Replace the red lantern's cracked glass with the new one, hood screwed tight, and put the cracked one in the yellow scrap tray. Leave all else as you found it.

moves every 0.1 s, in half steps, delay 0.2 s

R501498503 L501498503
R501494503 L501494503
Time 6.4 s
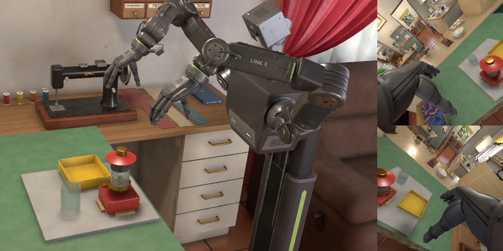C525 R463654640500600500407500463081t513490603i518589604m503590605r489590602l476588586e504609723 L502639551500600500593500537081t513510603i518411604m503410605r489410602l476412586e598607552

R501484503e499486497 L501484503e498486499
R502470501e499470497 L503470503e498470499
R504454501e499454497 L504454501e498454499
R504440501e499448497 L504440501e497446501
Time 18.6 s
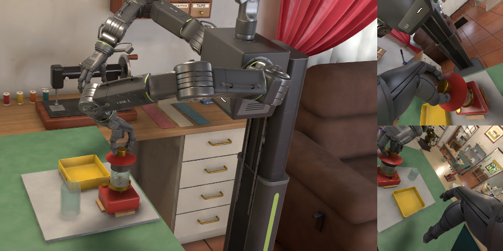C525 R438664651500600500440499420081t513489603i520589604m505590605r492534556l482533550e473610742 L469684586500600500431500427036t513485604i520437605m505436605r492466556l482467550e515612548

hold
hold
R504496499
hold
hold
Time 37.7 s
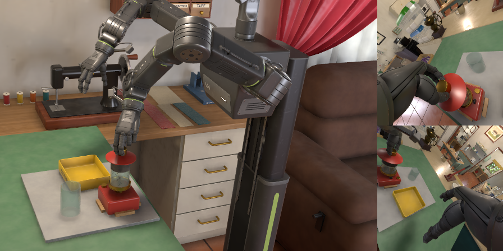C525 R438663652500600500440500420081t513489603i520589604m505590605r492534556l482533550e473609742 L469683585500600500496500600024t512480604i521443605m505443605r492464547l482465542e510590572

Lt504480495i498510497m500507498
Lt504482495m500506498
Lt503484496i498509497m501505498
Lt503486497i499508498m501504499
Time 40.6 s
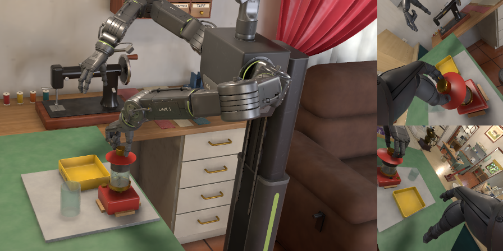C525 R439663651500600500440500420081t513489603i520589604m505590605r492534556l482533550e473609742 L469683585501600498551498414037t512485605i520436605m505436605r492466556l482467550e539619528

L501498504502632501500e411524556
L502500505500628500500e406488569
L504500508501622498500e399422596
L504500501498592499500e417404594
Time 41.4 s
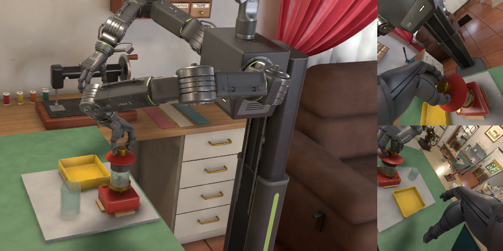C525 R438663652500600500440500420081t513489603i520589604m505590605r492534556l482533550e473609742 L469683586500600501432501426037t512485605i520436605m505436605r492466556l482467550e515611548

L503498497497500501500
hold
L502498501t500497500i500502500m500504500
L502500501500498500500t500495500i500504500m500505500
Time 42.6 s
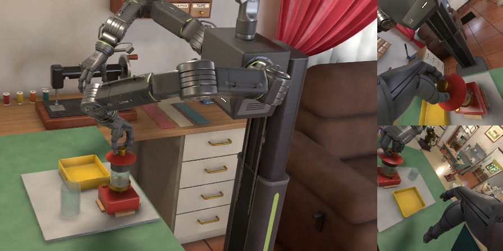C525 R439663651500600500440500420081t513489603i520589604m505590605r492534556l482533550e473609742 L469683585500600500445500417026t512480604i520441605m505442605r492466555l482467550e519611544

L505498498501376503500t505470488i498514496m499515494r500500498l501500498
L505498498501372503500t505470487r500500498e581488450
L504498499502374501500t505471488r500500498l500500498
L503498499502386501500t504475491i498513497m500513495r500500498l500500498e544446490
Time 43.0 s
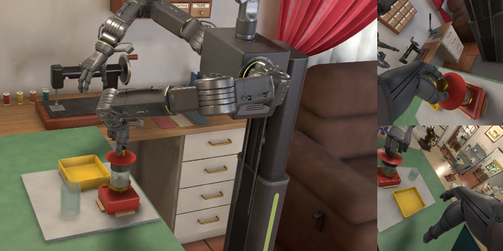C525 R439663651500600500440500420081t513489603i520589604m505590605r492534556l482533550e473609742 L469683585500600499508499400024t512478604i520441605m504442605r492466552l483467547e533614532

L502498501501400503500t504478492i498512497m500512496r500500498
L502498501501412503500t503480494i498510498m500510497r500500498l500500498e484378560
L504498501502428501500t503482495i498509498m501509497r499500498l500499498e479394561
L505498504503442499500t502483495m501507497r499499498e491456526
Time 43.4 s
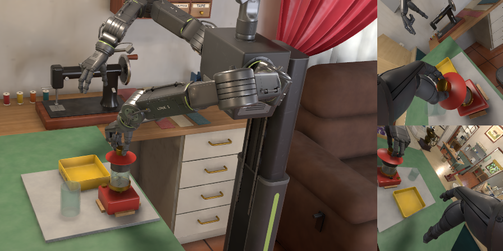C525 R439663651500600500440500420081t513489603i520589604m505590605r492534556l482533550e473609742 L469683585500600499569499427024t513478604i520441605m504443605r492467550l483467545e537600534

L503498503501450498500t502485495i499508498
L502498501500450500500t502485496i499507499m500507498l500499499e516562459
L503498499499446502500t504482495i499508498m500509497r500499499e515578457
L503498499499426502500t505476492i498510497m500511496
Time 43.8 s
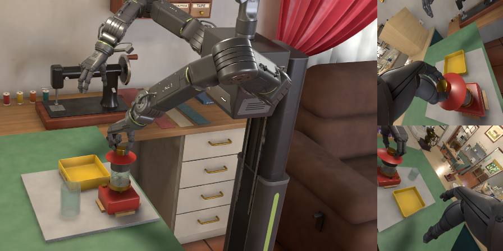C525 R438664651500600500440500420081t513489603i520589604m505590605r492534556l482533550e473609742 L469683585501600500590499456025t511479604i520441605m505442605r491466548l482466543e537597535

L503498499499400502500r500499499l500499500
L502498501499380502500i498511497r500499500
L501498503499372502500e419508550
L501498503500370500500e402464587
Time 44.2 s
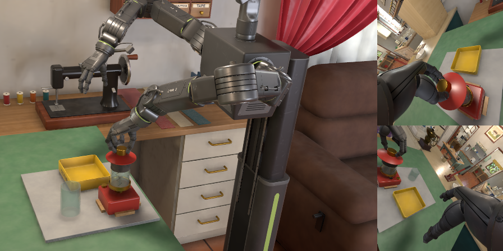C525 R439663651500600500440500420081t513489603i520589604m505590605r492534556l482533550e473609742 L470683585501600500600499501024t512479604i520441605m505443605r492465547l482465543e535607533

L501498503498370499500e399426620
L502498501498370499500e408410644
L500498500496370499500t504478493i499510498m499510497e422424647
L500496500496368499500e438446637
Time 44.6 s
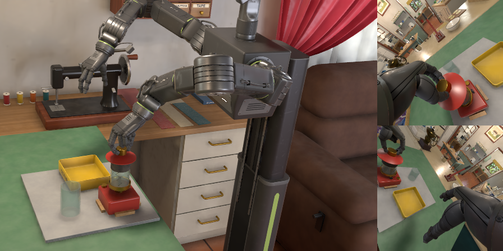C525 R439663651500600500440500420081t513489603i520589604m505590605r492534556l482533550e473609742 L470683585500600501572499570024t512479604i520441605m506443605r492464547l482465543e519598549

L500498500498368499500t504479494i499509498m500509497e450464627
L503498499498370499500t504480494e460486605
L503498499500376500500t504482494m500508497e466504575
L502498501501410498500t504483495i498507498m500507498
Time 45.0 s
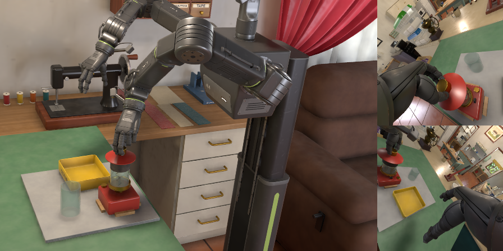C525 R438663652500600500440500420081t513489603i520589604m505590605r492534556l482533550e473609742 L469683585500600500502500600024t512479604i520441605m505443605r492464547l482465543e510590571

L504498501501450498500
Lt504481495i498508498
Lt504480494i499509498m500509497
Lt504479494
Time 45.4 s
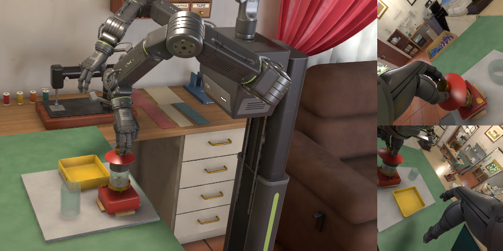C525 R438663651500600500440500420081t513489603i520589604m505590605r492534556l482533550e473609742 L469683585499600500455500589025t512479604i519441605m505443605r492464547l482465543e507591576

Lt503483495i499507498m500507497
L503500499501502498500t501494499i499503499m500503499
L503498497501504498500t500501500i499500500m500499500
L503498497500512500500t500501500i500499500m500499500
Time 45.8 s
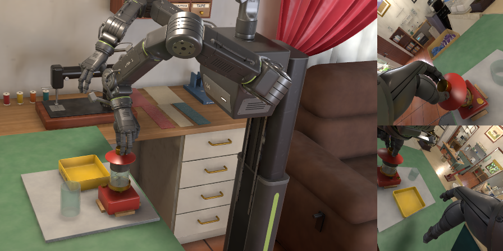C525 R438663651500600500440500420081t513489603i520589604m505590605r492534556l482533550e473609742 L469683586500600500454500589025t512479604i520441605m505443605r492464547l482465543e507591576

L503498499500522500500t500501500i500498500m500498500
L503500499500548500500t501501500i500497500m500498500
L504500499500576500500t501505500i500495500m500494500r500500501l500500501
L505500498500604500500i500497500l500502502
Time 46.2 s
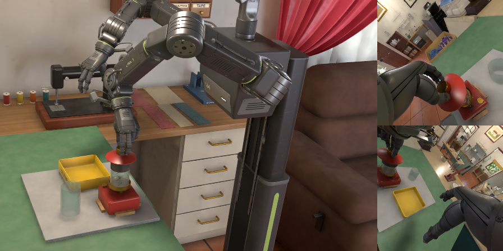C525 R438663651500600500440500420081t513489603i520589604m505590605r492534556l482533550e473609742 L469683585500600500466501594030t512482605i519439605m505440605r492464547l482465543e508590576

L505498498500620500500t500503500m500497500r500502505l501503503e536482445
L504498499501628498500r500501503l500501503e543510401
L504498499502630501500t500499500l500500502e551528376
L503500499502630501500r500500502l500500502e562546365
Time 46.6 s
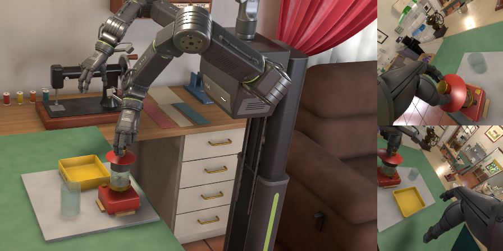C525 R439663652500600500440500420081t513489603i520589604m505590605r492534556l482533550e473609742 L469683585501600499532500595038t513486605i519436605m505436605r492466551l482467546e514587568

L503500499502630501500e577566355
L503500499502630501500e593594352
L503498497501632503500r500500502l500500501e603598366
L504500495501632503500l500500501e600588395
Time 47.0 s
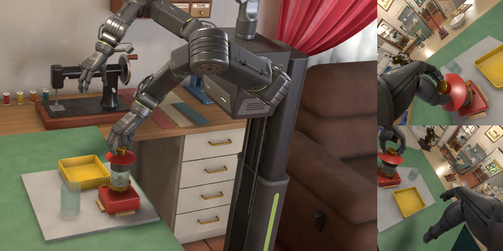C525 R438663651500600500440500420081t513489603i520589604m505590605r492534556l482533550e473609742 L469683586502600500590498544037t513485605i519436605m505436605r492466553l482467548e526597544

L504500495501630503500r500500502l500500501e578556434
L501500496502618501500l501500501
L499498497504604501500l501500501e524502487
L494496498503594503500e511532487
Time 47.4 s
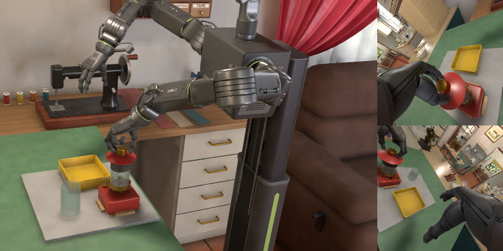C525 R439663651500600500440500420081t513489603i520589604m505590605r492534556l482533550e473609742 L470683585502600498595498468037t513485605i519436605m505436605r492466555l482467549e539607530

L496498499504596501500l500500501
L499498497504602501500
L503498499504612499500
L502498501504622499500e447568518
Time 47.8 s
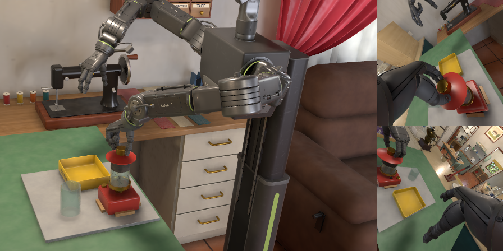C525 R439663651500600500440500420081t513489603i520589604m505590605r492534556l482533550e473609742 L469683585500600498561498421037t513485605i519436605m505436605r492466555l482467550e540615528

L503498503503630499500
L502498505503632499500e412526554
L502500505500628500500e408498565
L502500507500624500500e402442587
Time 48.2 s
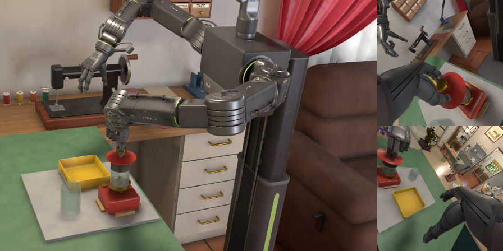C525 R439663651500600500440500420081t513489603i520589604m505590605r492534556l482533550e473609742 L469683585500600500491500400037t513485605i519436605m505436605r492466555l482467550e530624532

L503496503500604500500e409402600
L503496499498566499500e438412580
hold
hold
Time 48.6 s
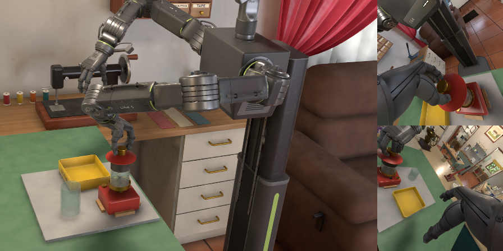C525 R438663651500600500440500420081t513489603i520589604m505590605r492534556l482533550e473609742 L469683586500600501434501425037t513485605i519436605m505436605r492466555l482467550e516612546

hold
hold
hold
L502500501500498500500t500498500i501501500m500502500
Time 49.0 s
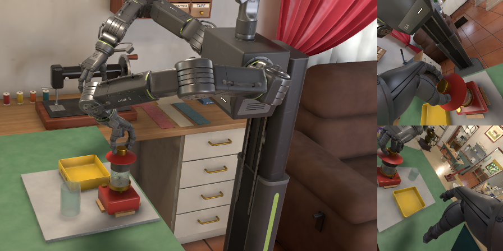C525 R439663651500600500440500420081t513489603i520589604m505590605r492534556l482533550e473609742 L469683585500600500431500427037t513485605i519436605m505436605r492466555l482467550e515610548

L504500501500496500500t500495500i501504500m500505500
L504500501500492500500t500495500m500505500
L504500499500488500500t500495500i500504500m500505500
L503500499500480500500t500496500i500504500m500504500
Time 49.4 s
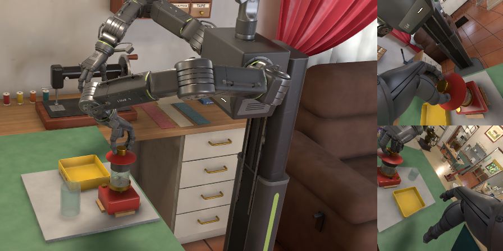C525 R438663651500600500440500420081t513489603i520589604m505590605r492534556l482533550e473609742 L469683586500600500433500426030t513482605i520439605m505440605r492466555l482467550e515610548

L503500499500466500500t500501500i500504501m500501500e519512475
L503500499500438500500t502483496i499507499m500508497r500500499l500500499e540524452
L503500497500410500500t504468487i498514496m500516493r500500497l500500498e564536431
L503498497500388500500t505463483i497517494m500517492l501500498e580528426
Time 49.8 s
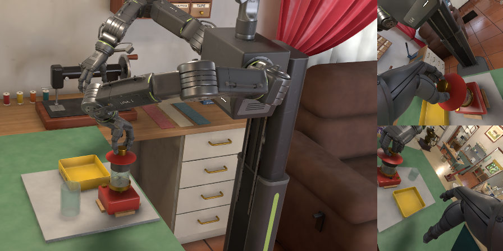C525 R438663651500600500440500420081t513489603i520589604m505590605r492534556l482533550e473609742 L469683586500600500449500414027t512481605i521441606m505442605r492466555l482467550e519612544

L503498497501376503500t505469487i498514495m500514494l501500498
L505496498501372503500t505471489i498515495m499515494r500500498l501499498e582490448
L505496498501374503500t505476491i498513496m499513495r500500498
L504496499502384501500t504480494i498511497m499512496r500500498l500500498e546444488
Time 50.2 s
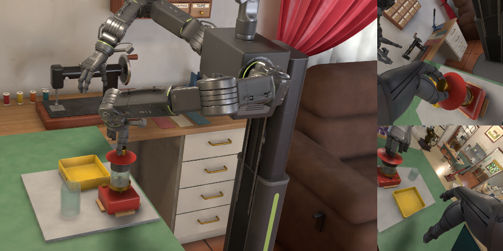C525 R439663651500600500440500420081t513489603i520589604m505590605r492534556l482533550e473609742 L469683585500600499516499401024t511478604i521441605m506442605r492466552l483467547e533614532

L502498501501396503500t504484495i498509498m500510497r500500498l500500498
L502498501501408503500t503487497i498508498m500508498r500500498e485374561
L504498501502426501500t503488497i498507498m500507498r500500498l500500498e479394561
L506498502503442499500m500506498r500499498e493456527
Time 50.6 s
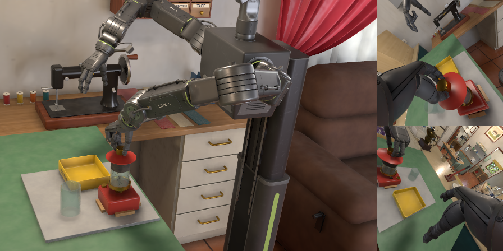C525 R439663651500600500440500420081t513489603i520589604m505590605r492534556l482533550e473609742 L469683585500600499573499432025t513479604i521441605m505443605r492466550l482466545e537599534

L504498501503450499500t502486496i498508498l500499499
L504498499502452501500t503482495i499509498m500508497l500499499e519562458
L504498499499450502500t504478494i499510498m500510497r499499499e515576457
L504498499499430502500t505476492i498511497m499511496l500499499
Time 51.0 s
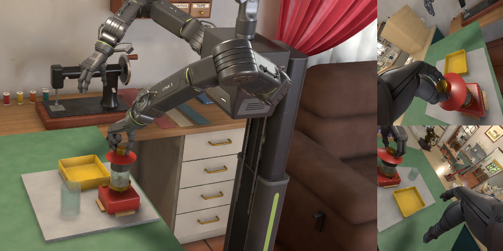C525 R438663651500600500440500420081t513489603i520589604m505590605r492534556l482533550e473609742 L469683585501600500591499459025t512480604i520442605m505443605r492465548l482466543e538597535

L502498501497402501500i498512497
L502498501499380502500t504480494i498512497
L501498503499372502500t503481494i499511497m500510497r500499500e420510548
L501498503500370500500t503481494m501509497e407468580
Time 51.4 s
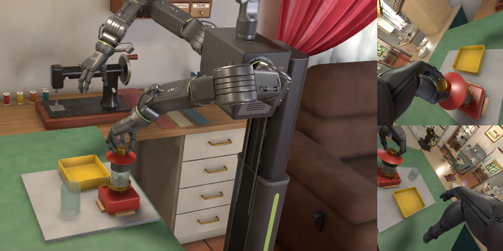C525 R439663651500600500440500420081t513489603i520589604m505590605r492534556l482533550e473609742 L470683585501600500600499509024t513479604i520441605m504443605r491464547l482465543e535607533

L501498503500370500500t503483495i499509498m501508498e401428616
L501498503498370499500t504484496m500507498e409410640
L502496501496370499500t504485496i498507498e422420647
L502496501496370499500e438444637
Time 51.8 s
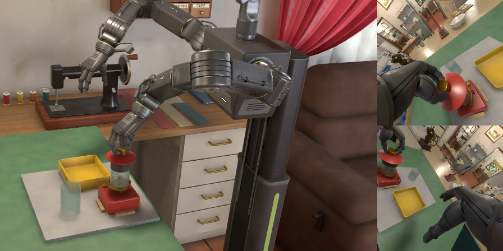C525 R439663651500600500440500420081t513489603i520589604m505590605r492534556l482533550e473609742 L470683585500600502566499575025t512480604i521442605m505443605r491464547l482465543e520598549

L502498501496370499500t504486497m500506498e449468622
L502498501498370499500t504484496e457486606
L502496501500372500500t504481495i499509498m500508497e464502581
L502498501500404500500t504480494
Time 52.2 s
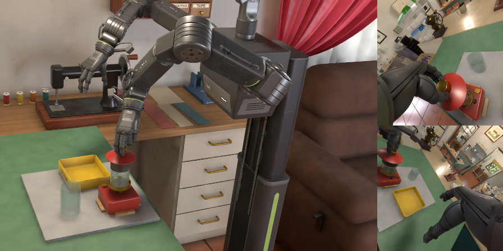C525 R438663652500600500440500420081t513489603i520589604m505590605r492534556l482533550e473609742 L469683585500600500494500600025t512480605i520442605m505443605r491464547l482465543e510590570

L502498501501446498500
Lt504481495
hold
hold
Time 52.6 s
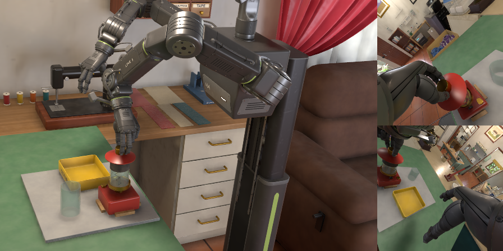C525 R438663651500600500440500420081t513489603i520589604m505590605r492534556l482533550e473609742 L469683585500600500454500589025t513479605i520441605m505443605r491464547l482465543e507591576

L504498499501502498500t502489498i499506499m500505499
L504498499500506500500t500498500i500501500m500501500
L504498499500514500500t500501500i500499500m500499500
L503500499500524500500t500501500i500498500m500498500
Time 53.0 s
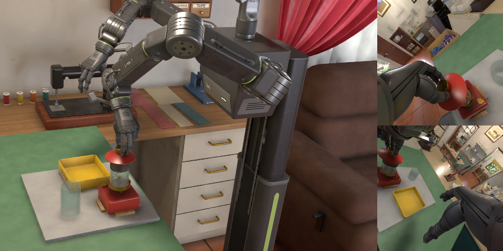C525 R439663651500600500440500420081t513489603i520589604m505590605r492534556l482533550e473609742 L469683585500600500455500589026t513480605i520441605m504443606r491464547l482465543e507591576

L503500499500550500500t500502500i500498500m500498500e510482501
L503500499500578500500t500502500i500497500m500498500
L504498499500606500500t500505499i500496500m500494499r500501502l500501502e529470476
L504498499501622498500t500503500i500498500m501495500l500501503e535488434
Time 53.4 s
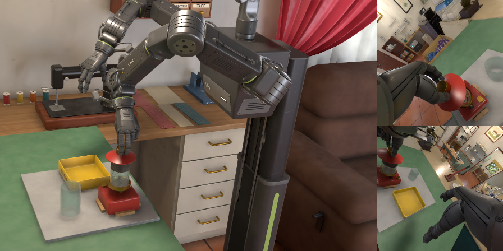C525 R438663651500600500440500420081t513489603i520589604m505590605r492534556l482533550e473609742 L469683585500600500479500598031t513483605i520439605m504440606r491464547l482465543e509588576

L504498499501628498500t500502500i500499500m501497500r500502505l501502505e542512396
L505500498502630501500r500500504l500501503e551528376
L503500497502630501500r500500503l500500503e564546363
L503500499502630501500r500500503l500500501e581570350
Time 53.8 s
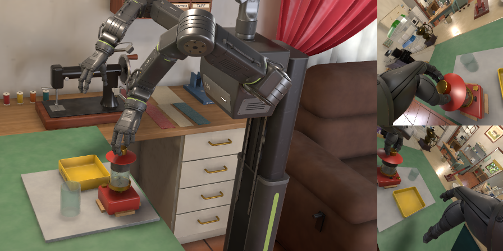C525 R439663651500600500440500420081t513489603i520589604m505590605r492534556l482533550e473609742 L469683585501600500552500586037t513486605i520436605m505436606r491465552l482467547e516588562

L503500499501630503500r500500502l501500501e594596350
L503500497501630503500l501500501e603600368
L504500495501630503500r500500501e598582399
L504500495502630501500l500500501e577554436
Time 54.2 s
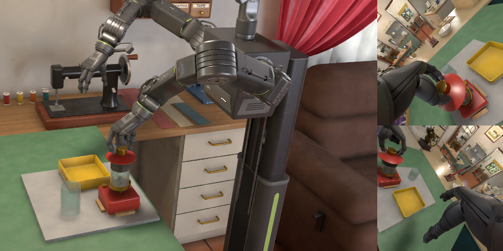C525 R438663651500600500440500420081t513489603i520589604m505590605r492534556l482533550e473609742 L469683586501600500597499524037t513486605i520436605m505436606r491465554l482467548e530601538

L501498496502618501500r500501501
L499498497503604503500e521506488
L494496498503594503500e512534485
L496498499504596501500
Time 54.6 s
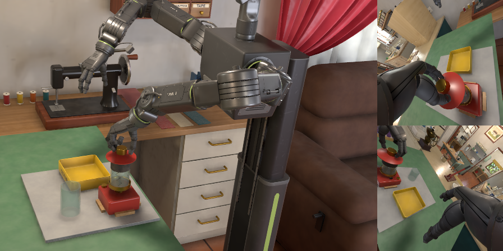C525 R439663651500600500440500420081t513489603i520589604m505590605r492534556l482533550e473609742 L470683585501600498588498453037t513486605i520436605m505436606r492466555l482467549e540606530

L499498497503602499500
L502498501504614499500
L502498501504622499500e444566521
L503498503504630499500
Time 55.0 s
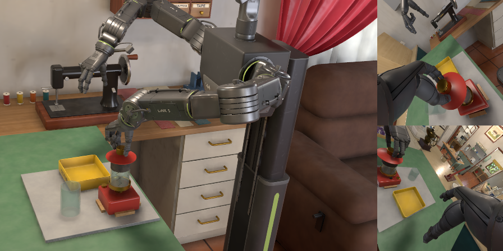C525 R439663651500600500440500420081t513489603i520589604m505590605r492534556l482533550e473609742 L469683585500600498546498411037t513486605i520436605m505436606r492466555l482467549e539618528

L502500505502632501500e412524554
L502500505500628500500e407492567
L504500508500624500500e399436590
L503498503498600499500e411404598
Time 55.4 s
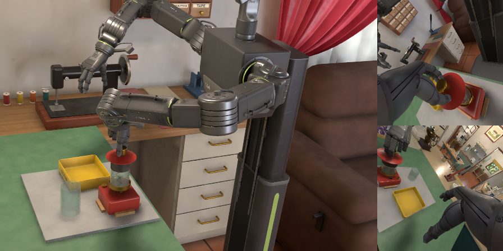C525 R438663651500600500440500420081t513489603i520589604m505590605r492534556l482533550e473609742 L469683585499600500470500404037t513486605i520436605m505436606r492466555l482467549e526624535

L501494498498562499500e442416577
hold
hold
hold
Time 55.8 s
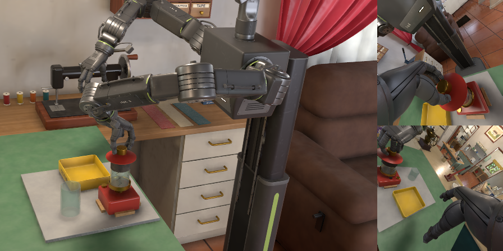C525 R438663652500600500440500420081t513489603i520589604m505590605r492534556l482533550e473609742 L469683586500600501432500427037t513486605i520436605m505436606r492466555l482467549e515611548

hold
hold
L504500501500498500500t500497500i500502500m500503500l500501501
L504500501500496500500t500494500i500505500m500506500
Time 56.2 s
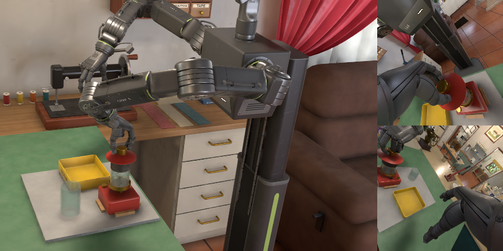C525 R439663651500600500440500420081t513489603i520589604m505590605r492534556l482533550e473609742 L469683585500600500431500427037t513486605i520436605m505436606r492466555l482467549e515610548

L504500499500492500500i500505500
L504500499500488500500t500494500i500505500m500505500
L504500499500480500500t501491498i500504499m500504498
L503500499500466500500t503475491i499512497m499512495r500500498l501499498e521508476
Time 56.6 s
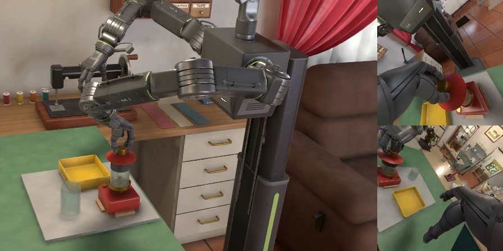C525 R439663651500600500440500420081t513489603i520589604m505590605r492534556l482533550e473609742 L469683586500600500434500424028t512481605i520440606m505441606r492466555l482468550e516610547

L503500499500438500500t505463483i498518494m499518492e539520454
L503498499500410500500t505467486i498516495m499515494r500500497e564536431
L505498498500388500500t504469487m500516494l501500498e581532424
L505498498499378502500t504472489i498515495m500514494r500500498
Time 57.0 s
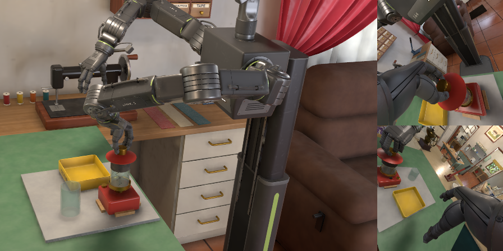C525 R438663651500600500440500420081t513489603i520589604m505590605r492534556l482533550e473609742 L469683585500600499462500408024t512478604i521442605m505443605r492466553l482467548e522613541

L504498499501372503500t504477492i498512497m500512496r500500498l500500498e582492448
L503498499501374503500t504482495i498510498m500510497r500500498l500500498
L503498499501384503500t504485496i498508498m500508498r500500498e546444488
L502498501501396503500t503488497i498507499m500507498r500500498l500500498
